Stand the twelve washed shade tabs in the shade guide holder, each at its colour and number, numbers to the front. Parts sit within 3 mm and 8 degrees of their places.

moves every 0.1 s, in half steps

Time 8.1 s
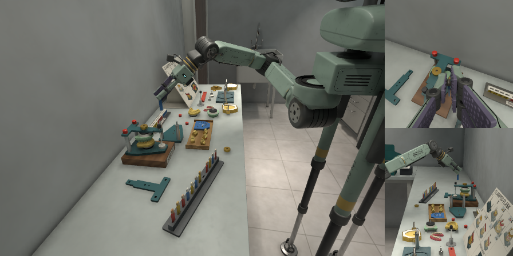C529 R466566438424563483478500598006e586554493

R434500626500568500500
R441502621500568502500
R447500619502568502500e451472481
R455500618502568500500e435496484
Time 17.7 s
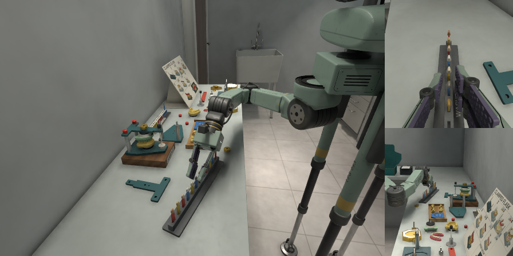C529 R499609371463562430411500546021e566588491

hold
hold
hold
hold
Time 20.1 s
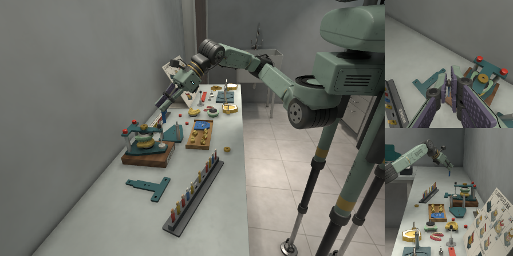C529 R470566413428562468460500592006e578554492

R430500632500568500500
R436500630502568500500
R444502627502568500500e483456481
R449500623502568502500e461490488
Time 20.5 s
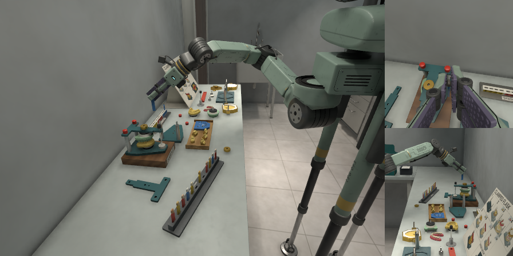C529 R457566441422562506508501600006e577544489

R455500622502566502500e451500487
R461502618502566500500e447496483
R469500616502566500500e439504480
R473502613502566500500e437502476
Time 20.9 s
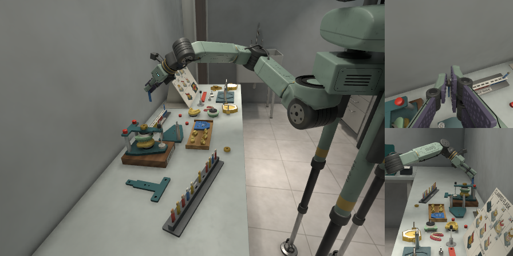C529 R448566467433562541553500585006e566545486

R479504611502566500500
R486500609502566500500
R492500608502566500500
R498504606502566500500
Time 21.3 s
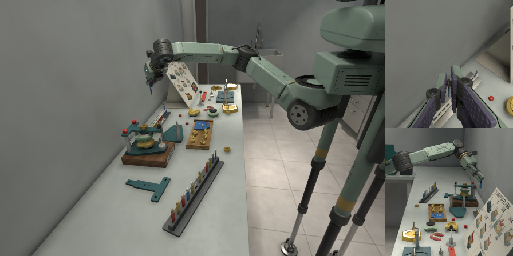C529 R445566491460562567586500551006e553543479

R504506606502566500500
R508512601502564500500
R513530591502558500500
R515552579502552500500
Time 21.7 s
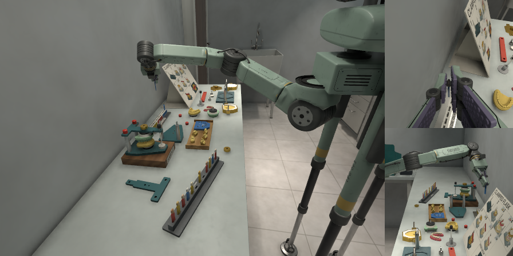C529 R447569512495562578600500507006e539546470

R516574563502542500500
R511586545502530500500
R508600531502520498500
R503596516500512498500
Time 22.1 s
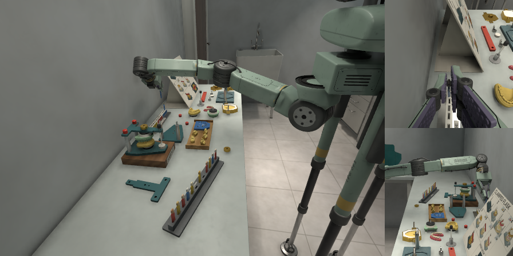C529 R450586523514562578598500482006e531557465

R502584504500504500500
R500564500
R500542500
R500522500
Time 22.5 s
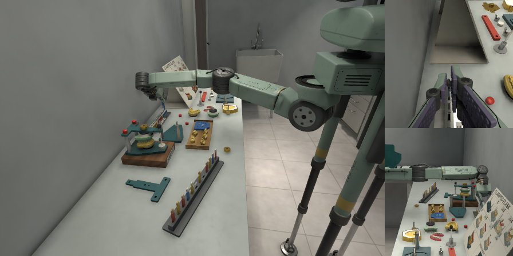C529 R450600524515561577598500480006e530563467

R500510498
hold
hold
hold
R500502500
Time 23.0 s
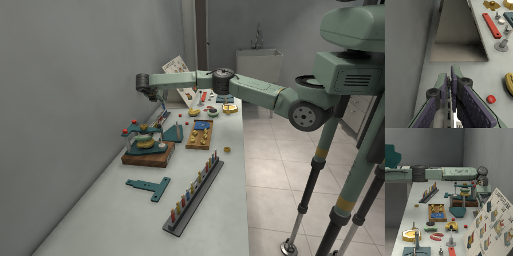C529 R450602523515562577598500480006e530564467

R500506500
R500512500
R502512500
R502510500
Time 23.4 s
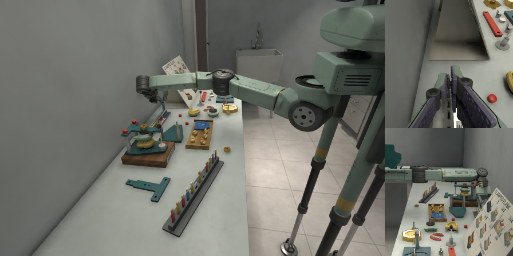C529 R450604523515562577598500481006e531565468

R500510502
R500510502
R500512500
R500512500
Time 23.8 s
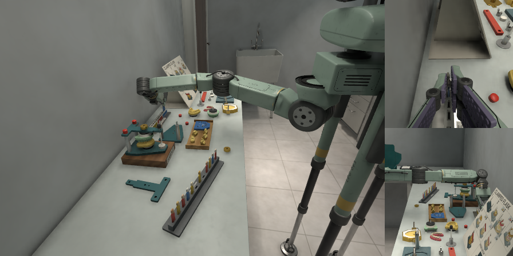C529 R450606524515562577598500480006e531566468

R500512500
R500510500
R500510500
hold
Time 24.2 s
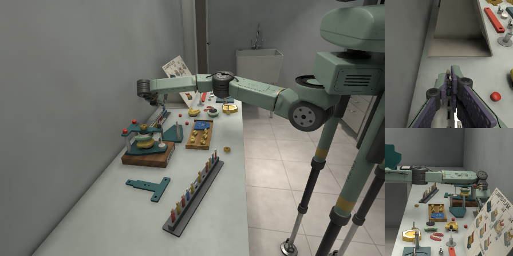C529 R450608524515562577598500481006e531567468

R500502500
hold
hold
R500500500500500500514
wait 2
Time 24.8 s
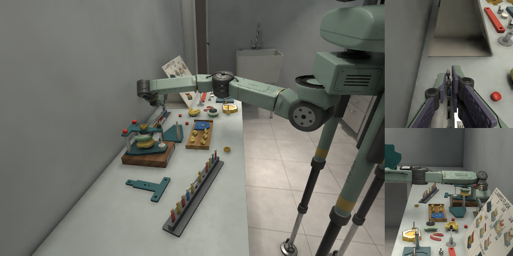C529 R450608524515562577598500481012e531567468

hold
hold
hold
R500496500
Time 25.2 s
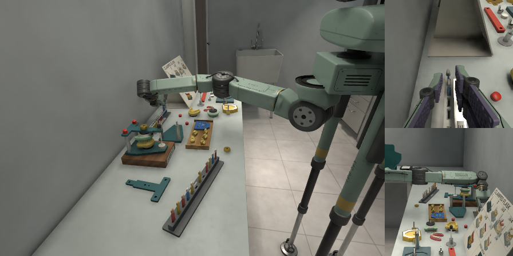C529 R450608524515562577598500481021e531567468

R500484500
R500464498
R498438492500494500500
R497428484500484500500
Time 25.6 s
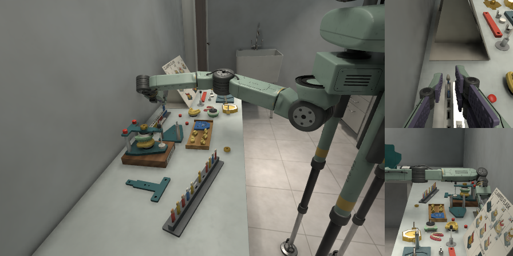C529 R450603523515562577598500481020e531564468

R496428474500474500500
R494444460498462500500
R493468446498448500500e577458551
R498488432498436500500
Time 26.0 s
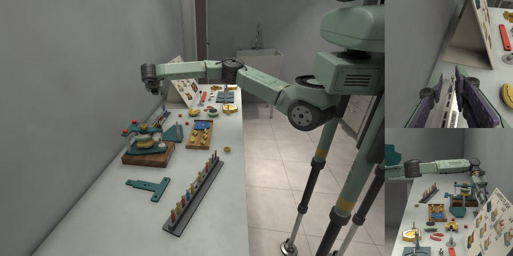C529 R449589515492562578600500509021e543554476

R505498418498428500500
R513500409498424500500
R522502405498422498500
R528502401496422498500
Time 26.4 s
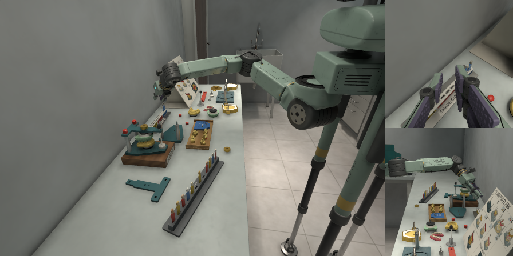C529 R451589496454562563580500559021e565551487

R536502396496422498500
R544500392498422498500
R551500389498422498500
R559502387496422498500
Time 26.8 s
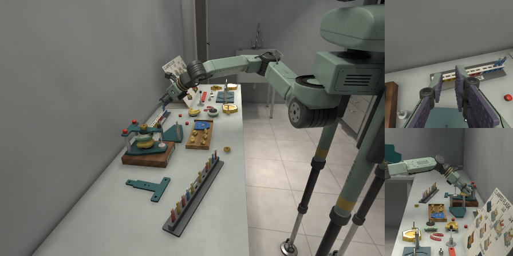C529 R461589473428564528536499593021e587554494

R567502382498420500500
R573500380498422500500
R584500371498420498500
R590500369498422498500
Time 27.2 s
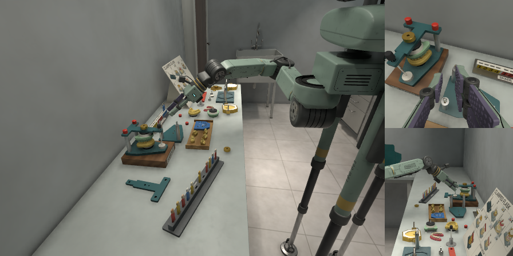C529 R474589451424564491487499599021e603562495

R600500364498420498500
R604506366498422498500
R606518366498426498500
R597534380498436498500
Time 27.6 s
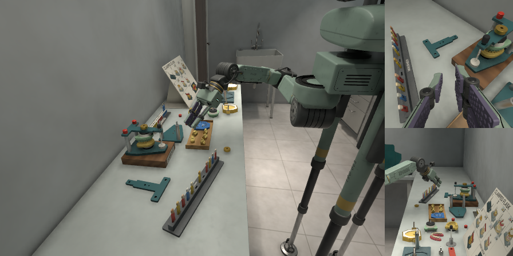C529 R496590423441565452436499577021e607575496

R580546403500448498500
R565548424498458498500
R543538448498472498500
R526524469498484498500
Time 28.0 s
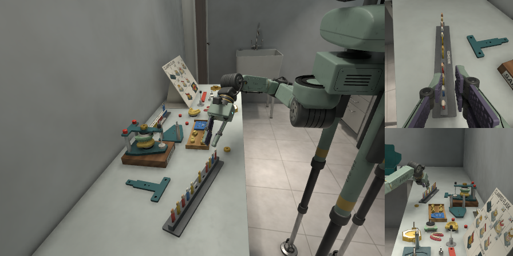C529 R513600403463566434413500549021e604585496

R511510487
R502502496500498500500
R500500500
hold
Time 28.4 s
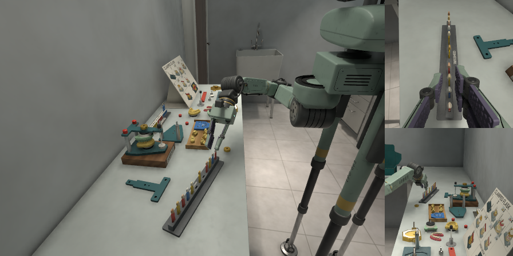C529 R514601401465565433412500547021e604586496

R500504502
R498516502
R498526502
R498534502
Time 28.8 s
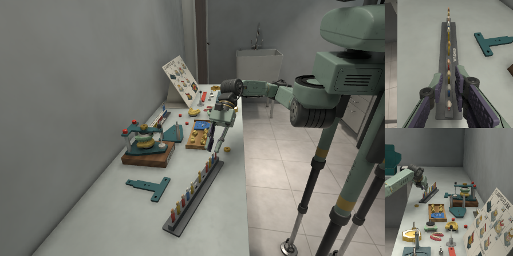C529 R514604401465566433412500547021e605588496

R500534502
R500526500
R500516500500500500480
hold
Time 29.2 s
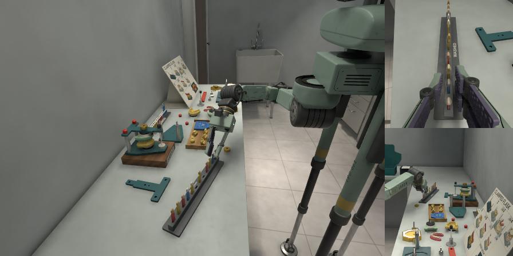C529 R514610401465565433412500547018e606591495

hold
hold
hold
hold
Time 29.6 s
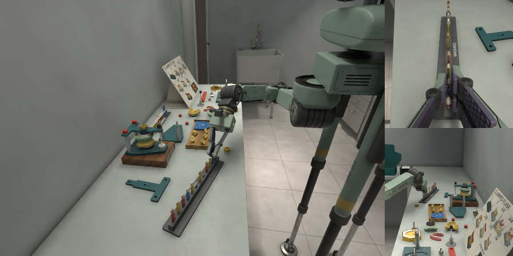C529 R514610401465565433412500547007e606591495

hold
hold
R500496500
R500484500
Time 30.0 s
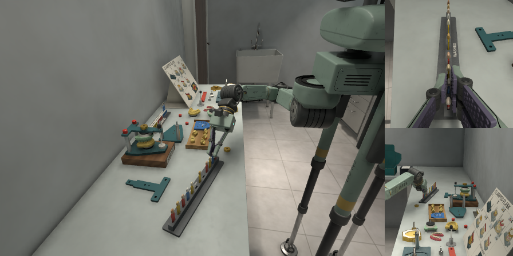C529 R514609401465565433412500547006e606591495

R500466500
R500440500
R500418500
R500402500
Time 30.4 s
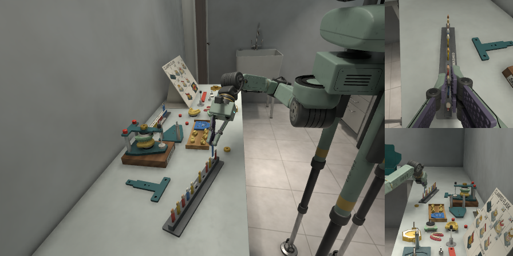C529 R514595401465566434412500547006e603584496

R496406502500500500500
R487422511500506500500
R474446527498514500500
R455470549498524500500
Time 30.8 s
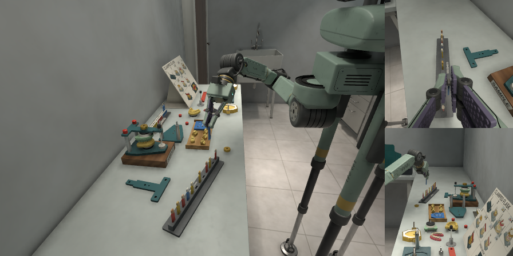C529 R510580405460566436415500553006e600574497

R434490572500538500500
R414498595500552500500
R401498612500562500500
R392500626500572502500
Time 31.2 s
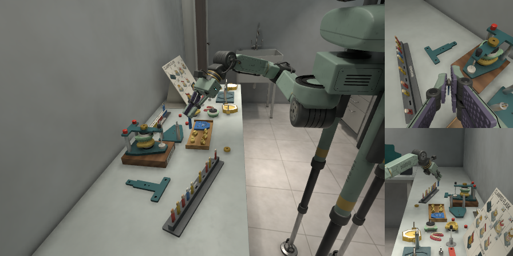C529 R491580426440566455441501581006e604567496

R392500634502578502500
R398500632502580502500
R406498629502582502500e463410478
R412498625502580502500e437450486
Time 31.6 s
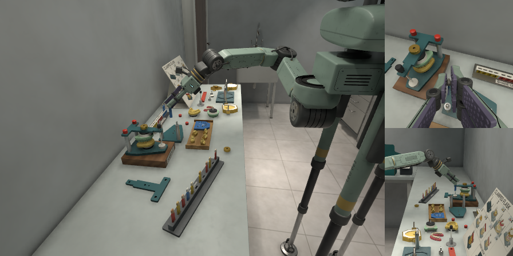C529 R470580454425566496495501600006e601549493

R419498623502582502500e416482493
R429500616502580500500e404494492
R437500612502582500500e399488484
R448498607502580502500e393502480
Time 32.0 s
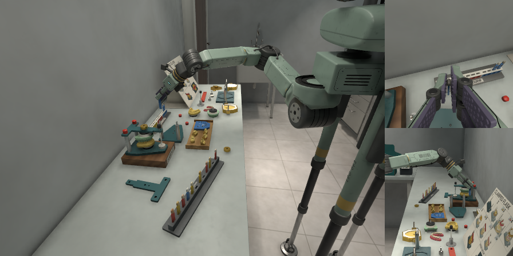C529 R457580475433567532544501590006e582546490

R454498603502582502500e389502471
R464502598502580500500e390494461
R472500597502582500500
R481500591502580500500
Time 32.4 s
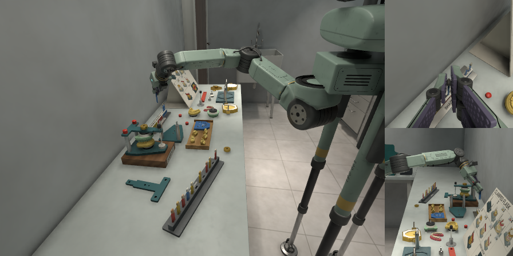C529 R449580497461567564586501551006e559546483

R487500585502578500500
R496500574502570500500
R502506562502562500500
R505520548502552500500
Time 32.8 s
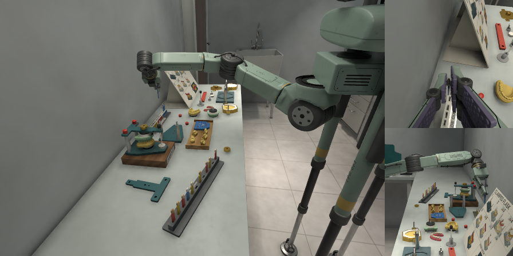C529 R448581515502567574600500497006e539549470

R506538534502538500500
R507558522502526498500
R503570512502514498500
R500572504
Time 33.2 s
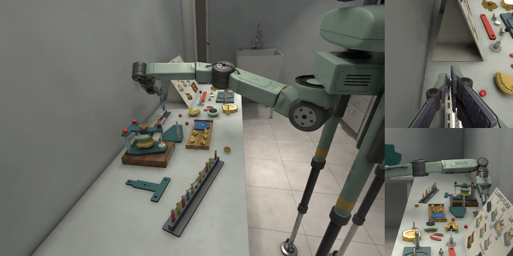C529 R449593519515566574598500480006e530557464

R500562502
R502542500
R500526500
hold
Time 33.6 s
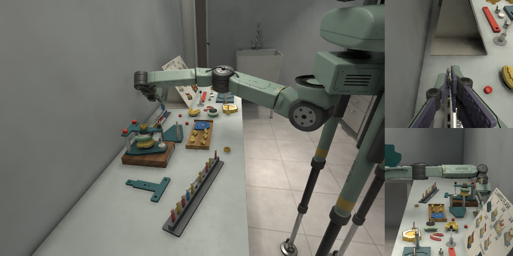C529 R449601519515566574598500480006e530561466

hold
hold
hold
R502504500
R502508500
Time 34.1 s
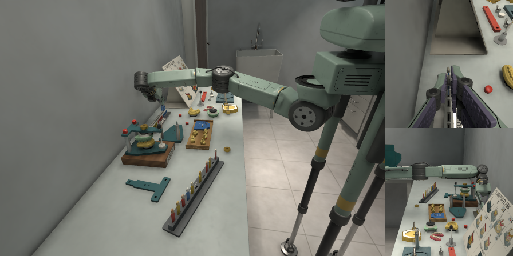C529 R449602519515566574598500480006e530561466

R502512500
R500512498
R500510498
R500510500
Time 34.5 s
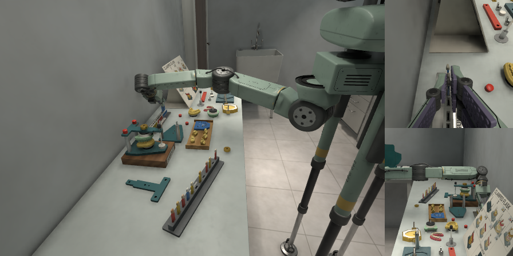C529 R449604519515566574598500480006e530562466

R500510500
R500512500
R500512500
R500512500
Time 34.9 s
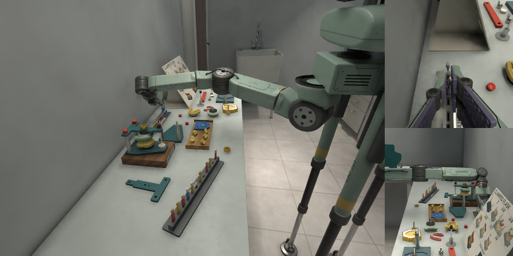C529 R449606519515566574598500480006e530563467

R500512500
R500510500
R500506500
hold
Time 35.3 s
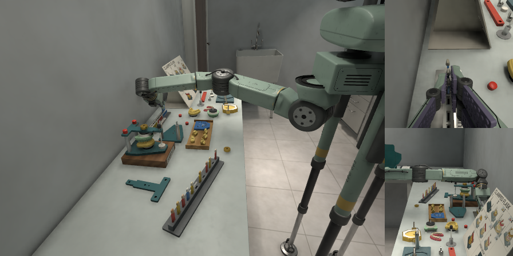C529 R449608519515566574598500480006e530564467

hold
R500500500500500500514
hold
hold
hold
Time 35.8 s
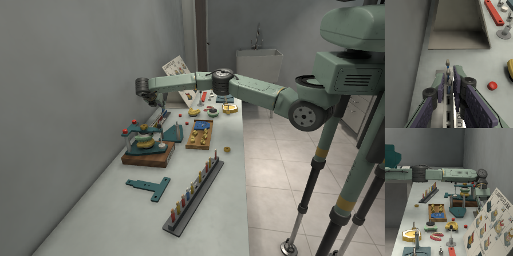C529 R449608519515566574598500480018e530564467

hold
R500490500
R500476500
R500448498
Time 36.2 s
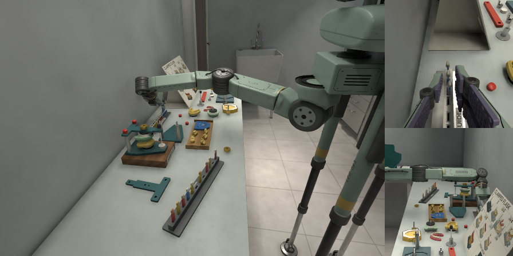C529 R449606519515566574598500480020e530563467

R500424494500498500500
R499402482500490500500
R498392468500482500500
R497404448500470500500
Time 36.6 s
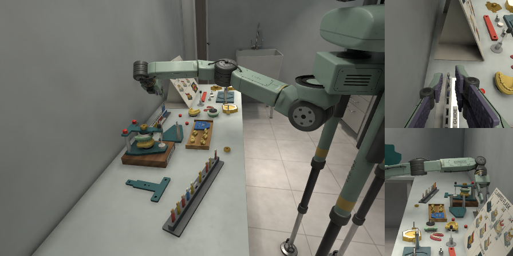C529 R449586515509566575599500488020e533553467

R498426430502460500500
R499454410502450500500e566448534
R500474392500440500500
R505494380500436500500e568488542
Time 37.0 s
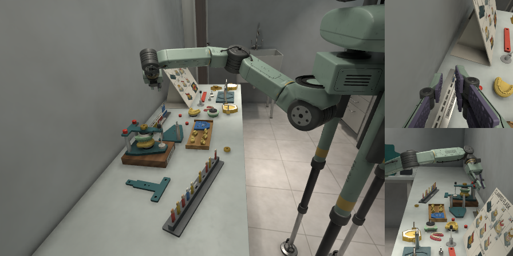C529 R449575496482565574597500523020e547542474

R509500376500434500500e559514546
R511504376500432500500
R515502379500434500500
R519502375498434500500
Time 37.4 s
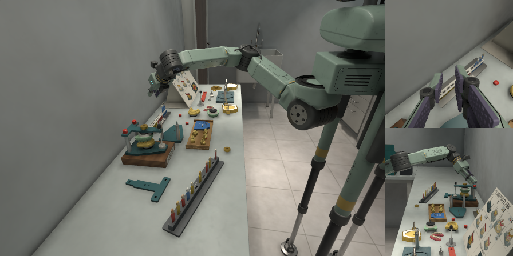C529 R451575470449564558575500566020e559543482

R522502371498432500500
R526502371498432500500
R530502372498432500500
R534502374500432500500
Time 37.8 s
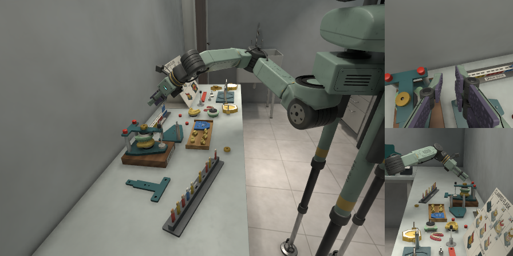C529 R457575443428564527535500594020e567547487

R538502370498432500500
R544502366498430502500
R546502368498432502500
R548504367498432500500
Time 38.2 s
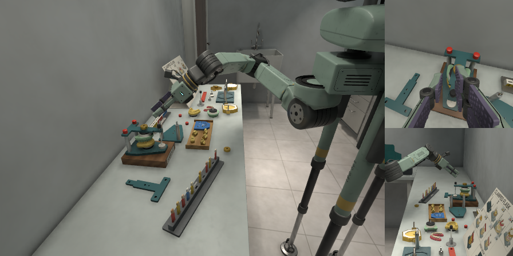C529 R466575416423563490487499599020e570555490

R552506361498430500500
R556522365498432500500
R560540361496432500500
R560562369496436500500
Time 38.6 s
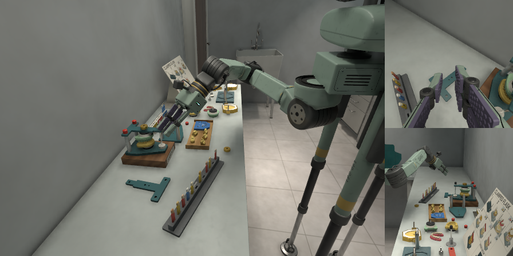C529 R478580387437563455441499581020e563564489

R559580375498438500500
R552584395498448500500
R543576416498460500500
R532558442498472500500
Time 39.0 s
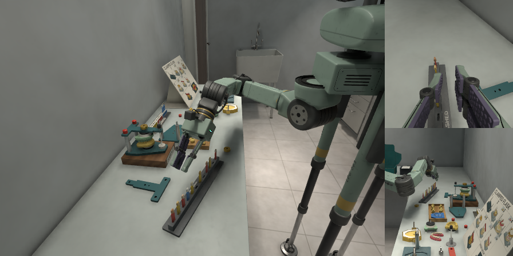C529 R490596364458562434415500553020e552577485

R518536463498482500500
R509516483
hold
hold
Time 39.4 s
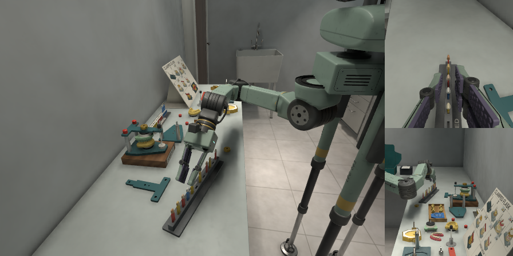C529 R492601359463562430412500547020e550580484

R500500500
R500502500
R500510500
R502522500
R502532498500498500500
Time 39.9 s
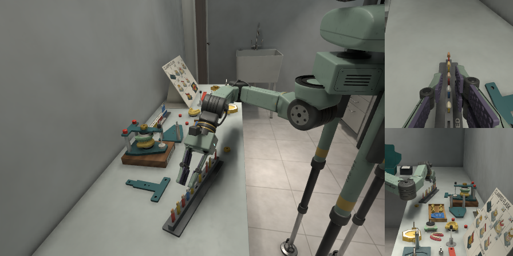C529 R492603359463562430412500547020e550582484

R500536498
R500532500
R500522502500500500480
R500512502
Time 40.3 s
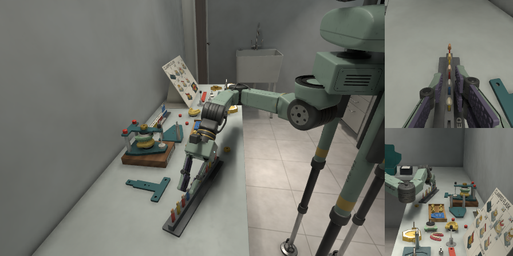C529 R493610359464562430411500546019e551586484

hold
hold
hold
hold
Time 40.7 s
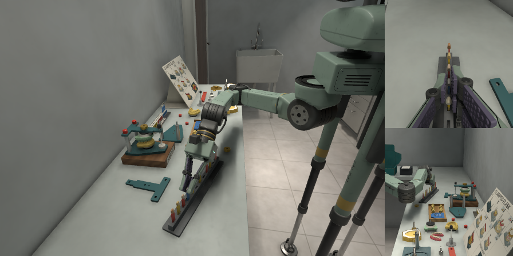C529 R492610359464562430411500546007e551586484

hold
hold
hold
R500492500
